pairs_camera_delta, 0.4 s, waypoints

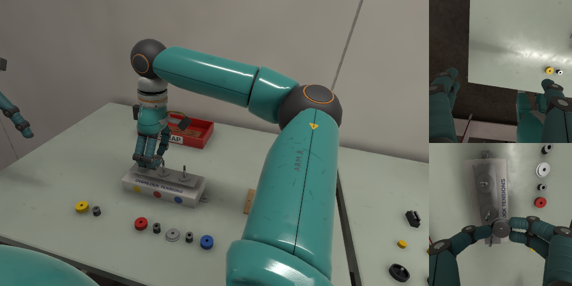R -137 41 601, -7 84 54, -27 50 -82, 23, tips 0 -20 130, 12 20 131, -12 19 131. L -474 -34 549, -6 84 55, 99 14 -9, 126, tips 0 75 145, 12 -74 147, -12 -74 147. Base. Camera 482, 6 -83 -55

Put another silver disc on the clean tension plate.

R: position x=+10 y=-2 z=+21 rotation rx=+0.3 ry=+0.1 rz=-0.1 grip=-15 thumb thumb_x=+0 thumb_y=+9 thumb_z=-5 index index_x=+0 index_y=-7 index_z=-3 middle middle_x=+0 middle_y=-8 middle_z=-4 | L: position x=+0 y=+0 z=+0
